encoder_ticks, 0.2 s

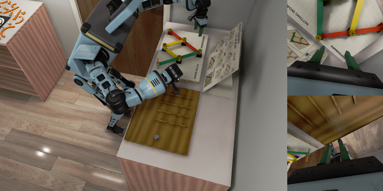R joints 129 50 -85 96 122 -108 75, 451 -252 164, -41 16 -90, -36 -93 0, 27. L joints 129 40 -81 79 -86 105 -108, 591 278 172, 0 0 -100, -54 84 0, 65. Torso joints 348. Base. Camera 652 -1076 1239, -20 56 -80, 96 28 -4
3514,2614,1079,3142,3434,815,2897,27,3514,2507,1125,2947,1065,3239,821,65,348,0,0,2048

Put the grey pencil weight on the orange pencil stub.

3565,2666,1021,3125,3383,804,2774,30,3516,2507,1123,2946,1066,3238,821,65,348,0,0,2048
